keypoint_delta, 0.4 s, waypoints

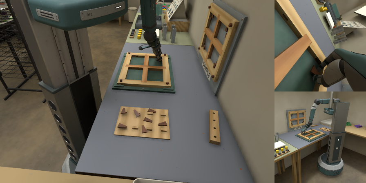R 164 538 1064, 35 93 -9, 23 0 97, 4, tips 15 33 124, 16 59 126, 6 44 72. Base. Camera 1366, 1 62 79, 100 -1 0

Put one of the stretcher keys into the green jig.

R502500499501500505498500497t500501500i501498499m500500500 B500500500
